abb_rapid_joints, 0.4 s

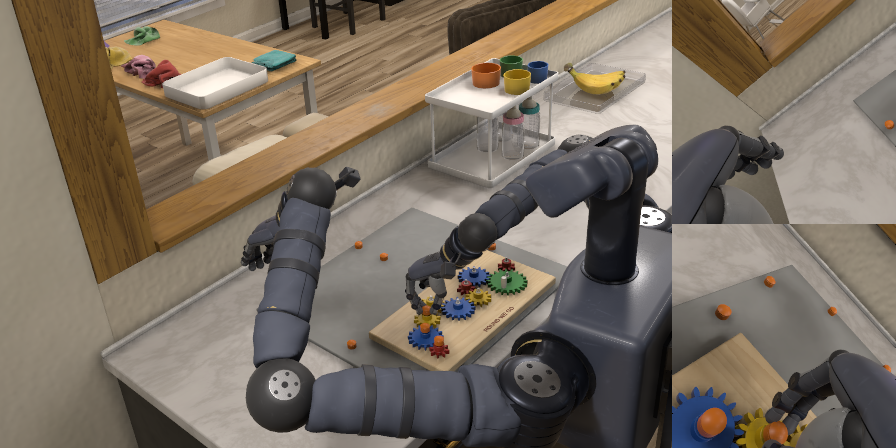R joints 90 53 -98 132 -132 75 -101, 462 -146 66, 1 0 -100, 99 13 1, 11, tips 15 32 124, 24 58 125, 6 58 126, -10 42 56, -22 42 51. L joints 104 42 -68 103 77 -95 51, 540 159 320, 0 0 -100, -99 13 0, 96, tips 15 12 123, 21 -106 124, 4 -106 125, -13 -107 122, -28 -104 102. Torso joints 718. Base. Camera -274 998 1109, 55 -66 -52, -80 -59 -10
T_ROB_R: MoveAbsJ [89.6,52.7,-97.8,132.3,-132.4,74.7,-100.7], vmax, fine, tool0;
T_ROB_R: g_MoveTo 10.6;
T_ROB_R: Set_thumb [15.1,32.3,123.9];
T_ROB_R: Set_index [23.9,58.0,125.3];
T_ROB_R: Set_middle [6.2,57.9,125.8];
T_ROB_R: Set_ring [-9.9,42.1,56.0];
T_ROB_R: Set_little [-21.8,42.1,50.9];
T_ROB_L: MoveAbsJ [103.8,42.4,-67.9,103.5,77.3,-95.5,50.8], vmax, fine, tool0;
T_ROB_L: g_MoveTo 96.0;
T_ROB_L: Set_thumb [15.1,12.0,123.1];
T_ROB_L: Set_index [21.1,-105.7,124.2];
T_ROB_L: Set_middle [4.0,-106.2,125.3];
T_ROB_L: Set_ring [-12.5,-106.9,121.5];
T_ROB_L: Set_little [-28.1,-104.4,102.2];
Set_torso [717.9];
Set_base [0.0,0.0,0.0];

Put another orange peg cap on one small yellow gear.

T_ROB_R: MoveAbsJ [89.7,52.7,-97.7,132.4,-132.2,74.8,-100.8], vmax, fine, tool0;
T_ROB_R: g_MoveTo 17.7;
T_ROB_R: Set_thumb [14.9,28.1,124.3];
T_ROB_R: Set_index [24.0,62.0,125.5];
T_ROB_R: Set_middle [6.3,61.9,126.1];
T_ROB_R: Set_ring [-10.4,41.6,56.6];
T_ROB_R: Set_little [-21.5,42.1,50.7];
Set_base [-0.1,0.0,0.0];
